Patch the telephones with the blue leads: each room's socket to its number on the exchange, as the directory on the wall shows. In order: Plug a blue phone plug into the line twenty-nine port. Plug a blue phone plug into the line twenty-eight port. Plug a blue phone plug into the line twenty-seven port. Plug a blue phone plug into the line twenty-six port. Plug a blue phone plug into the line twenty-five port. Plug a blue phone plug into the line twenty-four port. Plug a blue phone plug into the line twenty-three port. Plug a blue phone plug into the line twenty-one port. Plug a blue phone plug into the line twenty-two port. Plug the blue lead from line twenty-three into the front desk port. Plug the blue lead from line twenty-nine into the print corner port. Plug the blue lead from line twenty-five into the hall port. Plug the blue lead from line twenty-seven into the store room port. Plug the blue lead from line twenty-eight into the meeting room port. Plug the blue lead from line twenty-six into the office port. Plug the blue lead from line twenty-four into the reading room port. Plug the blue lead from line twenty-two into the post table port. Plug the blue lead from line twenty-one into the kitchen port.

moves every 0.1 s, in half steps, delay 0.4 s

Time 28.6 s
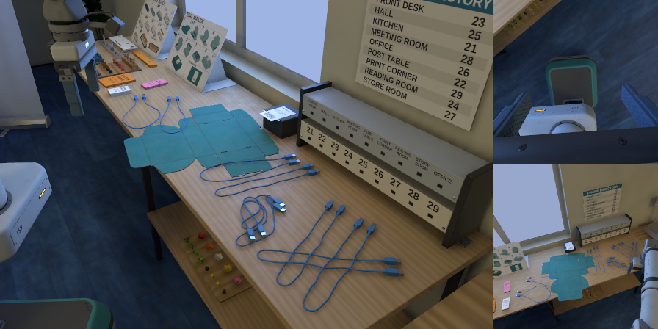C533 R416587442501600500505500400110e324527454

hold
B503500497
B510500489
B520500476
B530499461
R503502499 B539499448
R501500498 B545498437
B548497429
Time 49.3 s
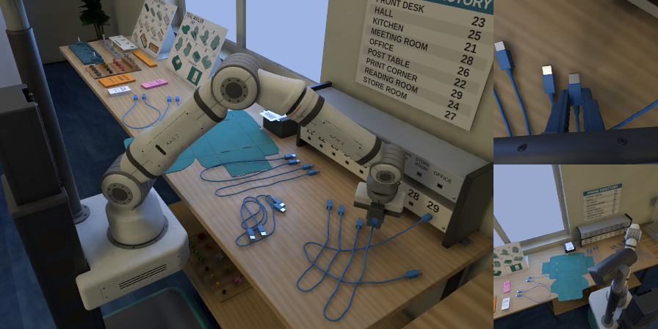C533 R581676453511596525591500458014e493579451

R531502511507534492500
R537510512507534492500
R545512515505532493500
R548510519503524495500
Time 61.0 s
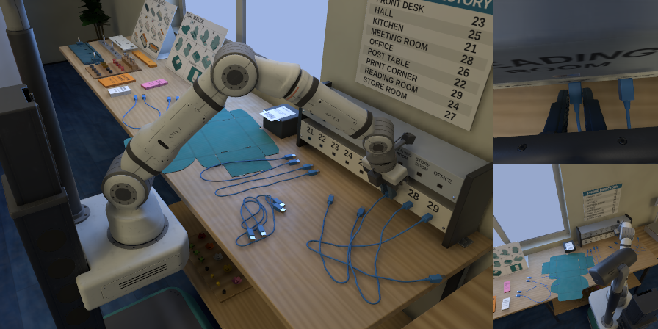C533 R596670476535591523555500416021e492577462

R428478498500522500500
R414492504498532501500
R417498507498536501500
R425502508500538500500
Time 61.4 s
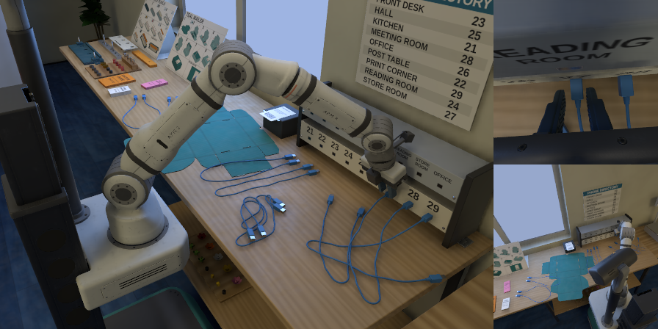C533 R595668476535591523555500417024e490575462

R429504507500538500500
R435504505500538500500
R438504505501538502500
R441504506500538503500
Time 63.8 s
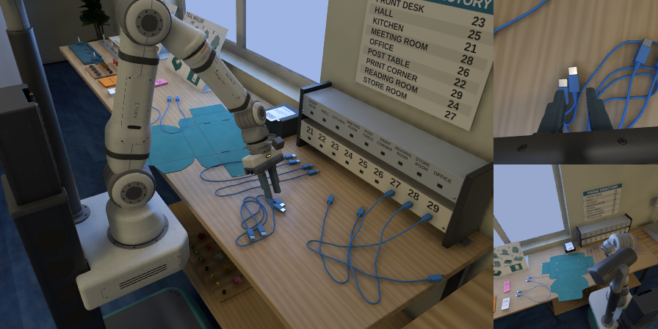C533 R517675480529591470428500430024e444553471

R530514474501500502500
R538518468502500503500
R537522466
R532528472501500502500
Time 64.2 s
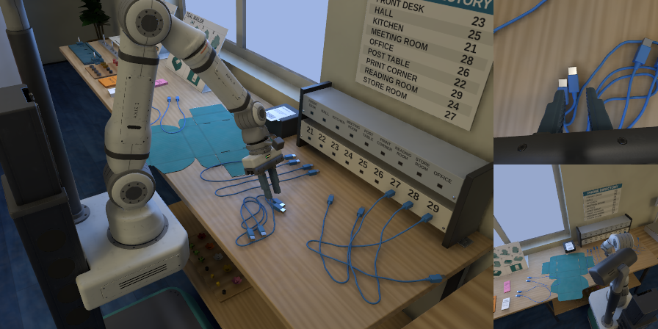C533 R518675479529591470429500430024e444553471

R519528485
R502522499
R484514515
R473506527
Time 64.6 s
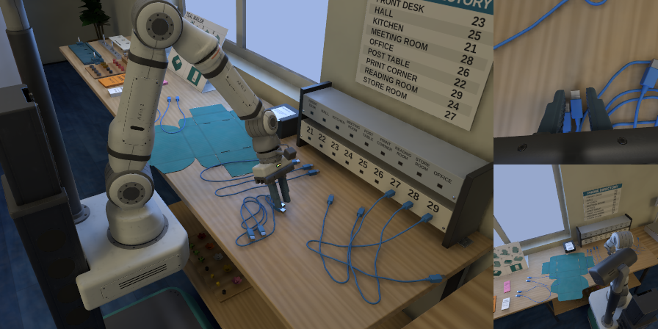C533 R524678474528592471428500430024e451555471

R471502531
R473500527
R481500518
hold
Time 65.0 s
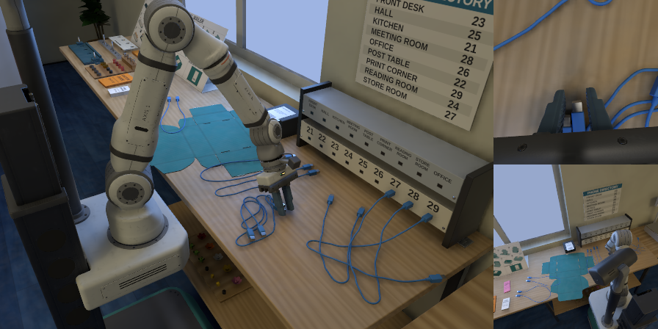C533 R526684472527592471429499430024e456556472

hold
R500500500
hold
hold
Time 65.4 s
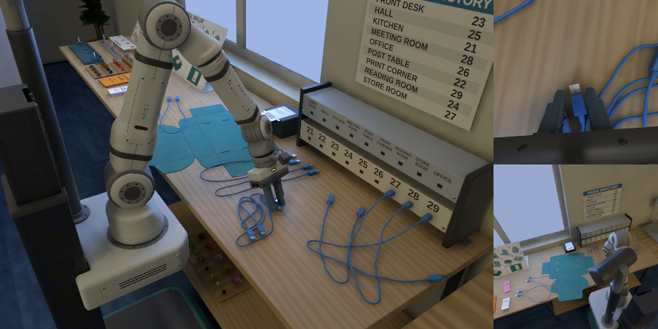C533 R520684478528592471429500430024e453555474

hold
R495500504499490498500
R489500506498482497500
R485500507498480497500
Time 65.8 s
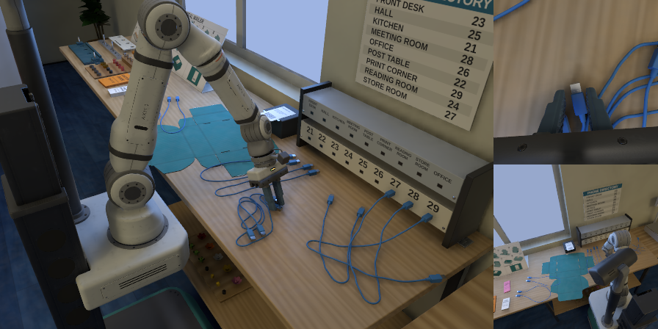C533 R520684478528592471429500430025e453555474

R487500506498482497500
R492500503498488497500
R497500502
hold
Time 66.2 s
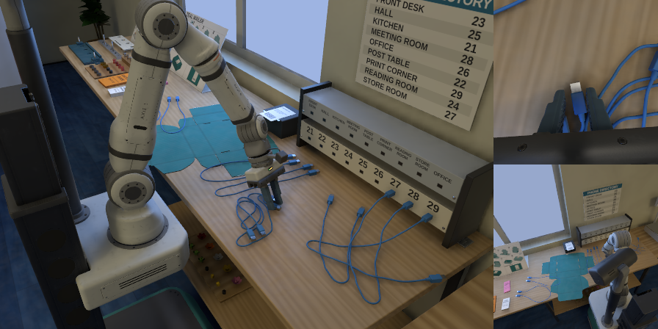C533 R519684479531591473434500424025e452555474

hold
R500500500500500500475
hold
hold
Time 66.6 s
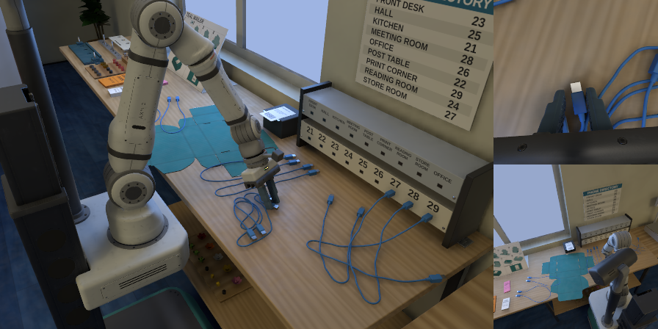C533 R518684480535590474440500420025e450554474

hold
hold
hold
R502500499
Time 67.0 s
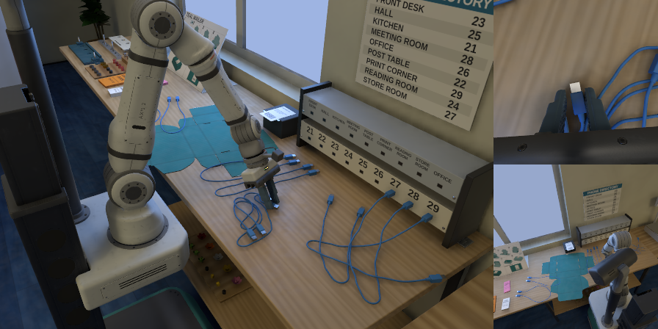C533 R518684480535590474440500420018e450554474

R511500494500498500500
R521500488500494500500
R530500487500490500500
R534500486500488500500
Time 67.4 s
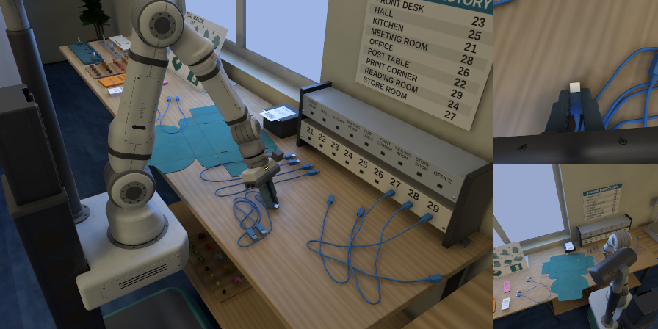C533 R518684480535590474440500420014e450554474

R532498485500488500500
R526498487500492500500
R515500493502496499500
hold
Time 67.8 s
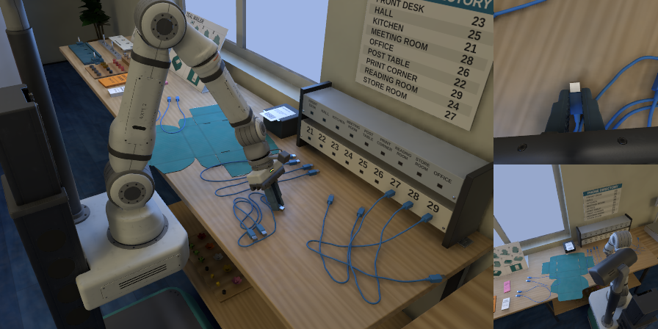C533 R522684477536590476444500417014e452555473

hold
hold
R500498500500500500510
R500498500500500500507
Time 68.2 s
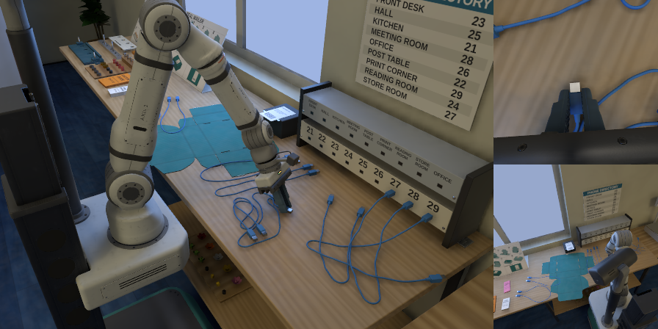C533 R527684475537590478448500414014e454555472

hold
hold
R498500501
R491502505
R485502510
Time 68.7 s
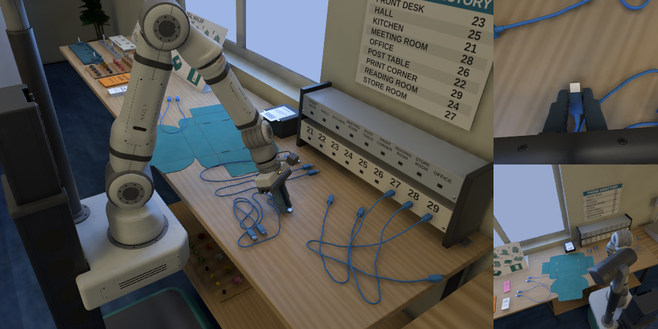C533 R527684475537590478448500414020e454555471

R486500508
hold
hold
hold
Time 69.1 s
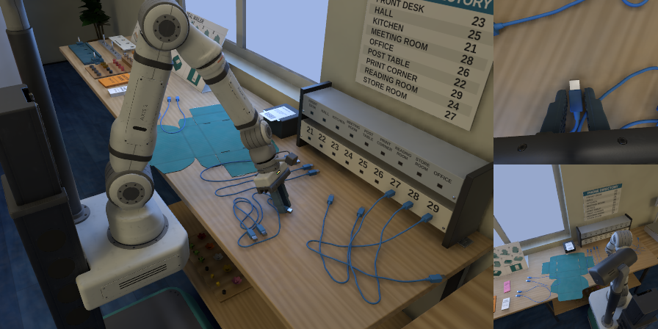C533 R525684476537590478449500414021e454555472

R494500502501506502500
R491498505500512503500
R492498503
hold
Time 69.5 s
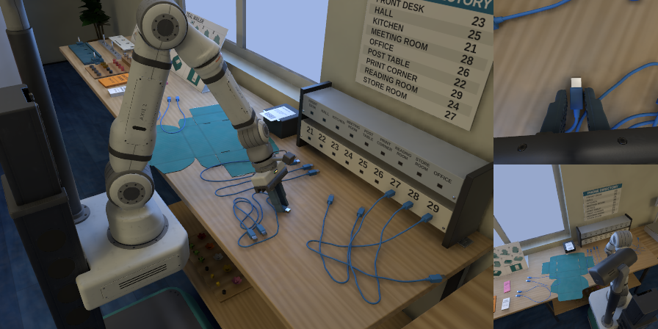C533 R524684477537590478449500414021e453555472

hold
hold
R500500500494500489500
R499498498487500480500
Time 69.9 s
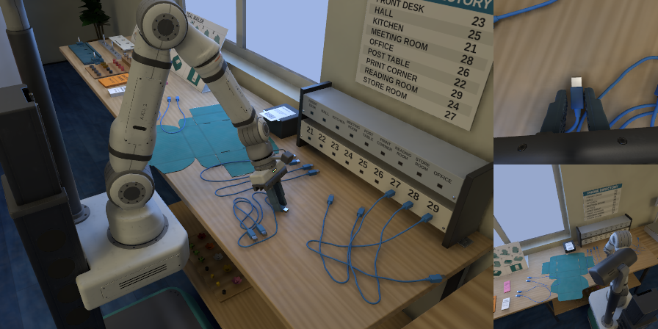C533 R523684477535590476444499417021e452555473

R498498501483500475500
R498498501484500477500
R501498502490500485500
R500498500
hold
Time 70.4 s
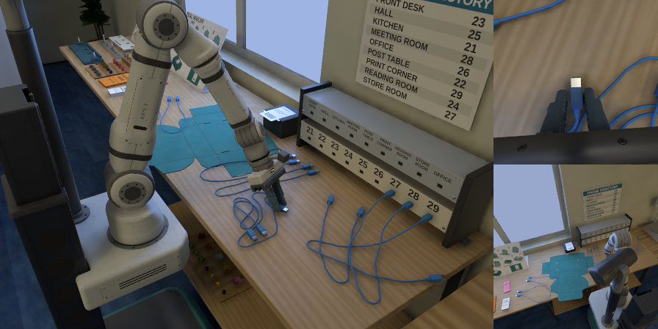C533 R523684477541587472444500417021e452555474

hold
R500500500500500500479
hold
hold
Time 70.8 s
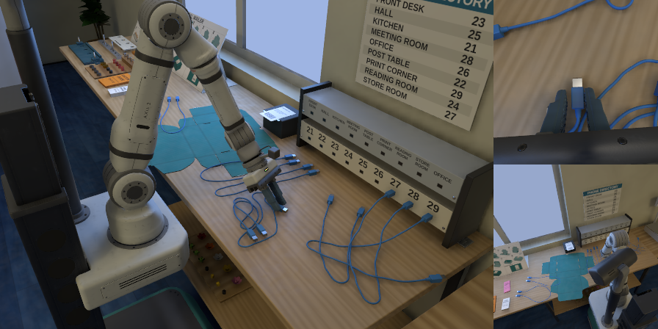C533 R523683477551579466444500417021e453556477

hold
R502498499
R512486493
R524470486
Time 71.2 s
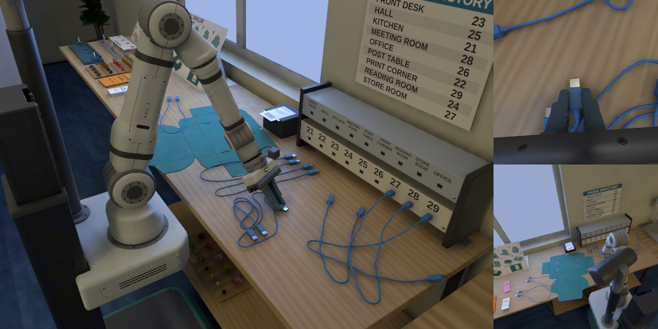C533 R523684477551579466444500417014e453556477

R530454479500492500500
R532444480500482500500
R537444492500472500500
R544452504500464500500
R551472510500462500500
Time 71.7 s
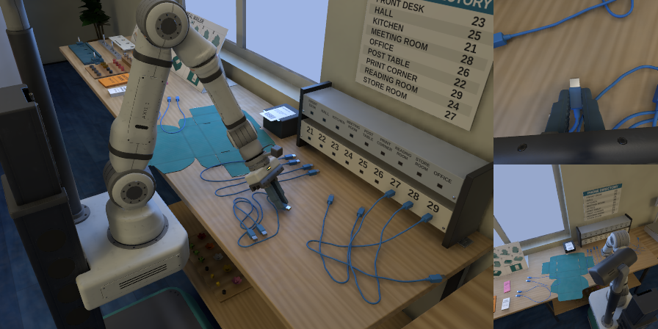C533 R525681476551579466444500417014e452555475

R554490511502462499500
R555502512502462499500
R554504511500462500500
R553504512500462500500
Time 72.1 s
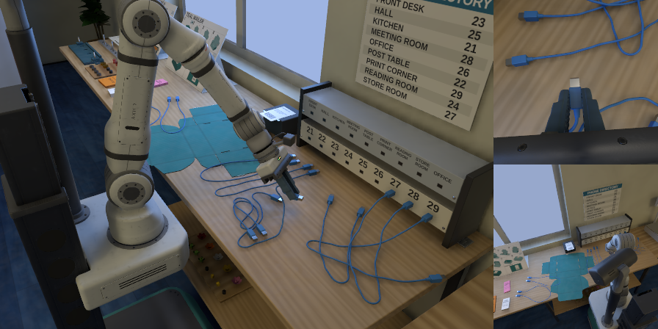C533 R533670474556579476461500408014e444552468

R553502512500462500500
R553502512502462499500
R554502511502462499500
R554502511500462500500
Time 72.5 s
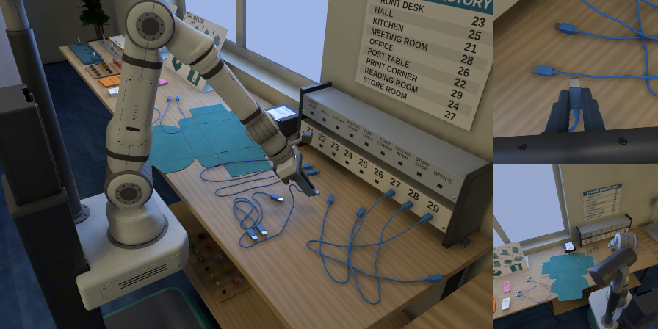C533 R545669476561579492488500401014e449553467

R555502512500462500500
R560504511501462502500
R567504514501462502500
R572504517500466500500
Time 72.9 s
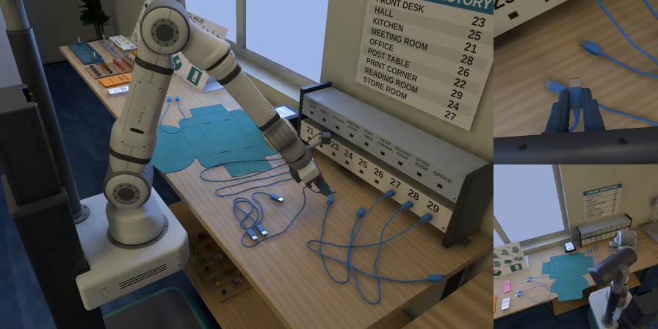C533 R556670479560579510516500401014e457556465

R574502520500472497500
R564498521502484499500
R548496519500494500500
R525496513
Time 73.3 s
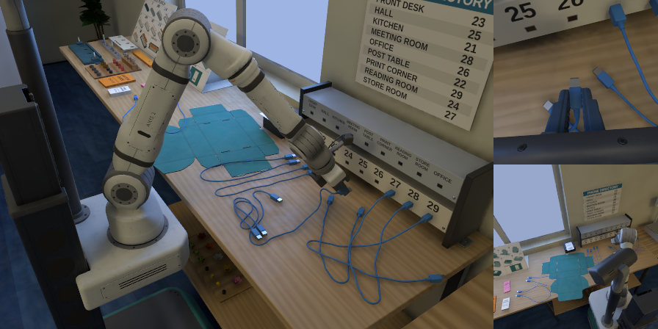C533 R567671481555580524540500408014e469561463

hold
R500498500
hold
hold
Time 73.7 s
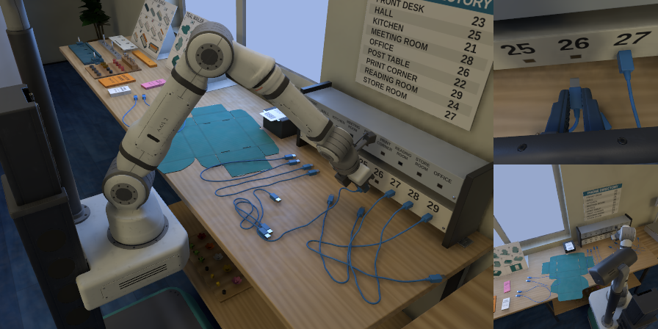C533 R582671485550580533555500416014e479567463

R511494504
R523490507
R523492510
R517498509
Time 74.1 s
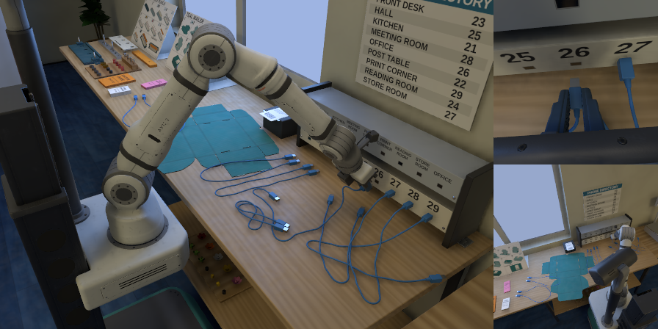C533 R583671486551580533555500416014e480568464

R516498510500500497500
R516502510
R516502510500500497500
R517504509
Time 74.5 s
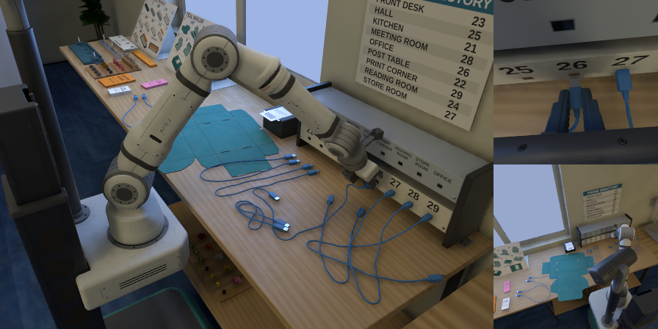C533 R587669487550580533555500416014e482569464

R517504509
R515504509502500499500
R509502505
R505502503500500500500
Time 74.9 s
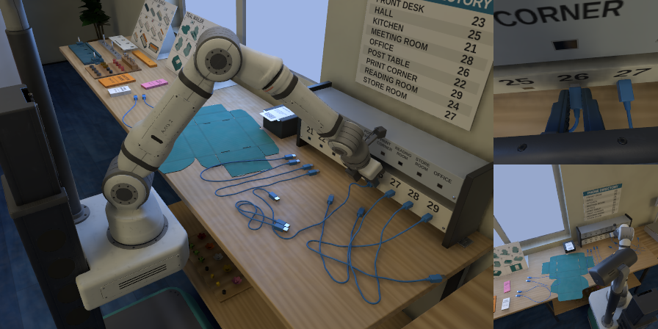C533 R589669489551579533555499416014e483570465

R501500502
R499500498498500501500
hold
hold
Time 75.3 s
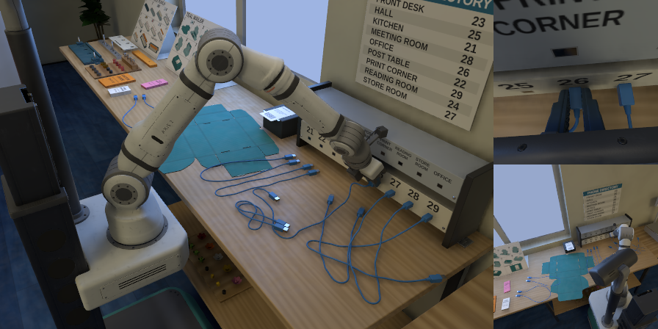C533 R590669489551579533555500416014e484571465

hold
R499500498500500500511
hold
hold
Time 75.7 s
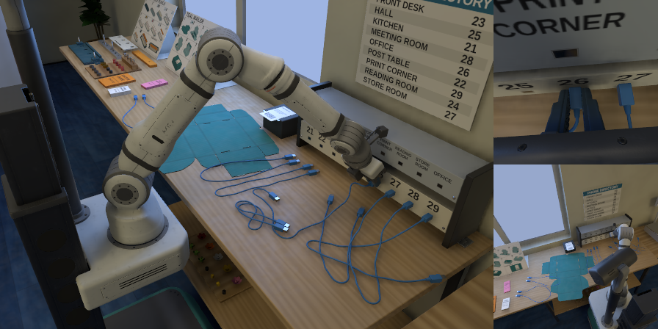C533 R590669489551580533555499416014e484570465

hold
R492490496
R476476489
R454468480498504501500
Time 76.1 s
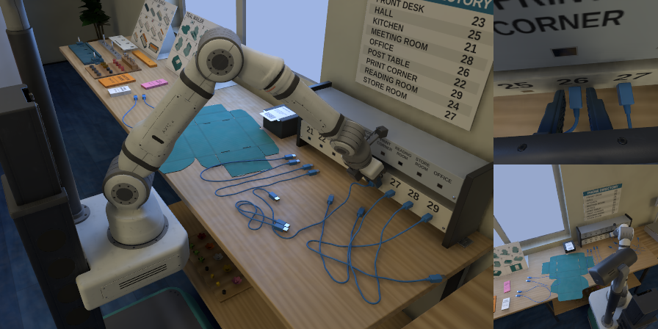C533 R590669489551580533555499416025e484570465

R433474476500512503500
R420486479502522503500
R411498481507530502500
R414504484508532501500
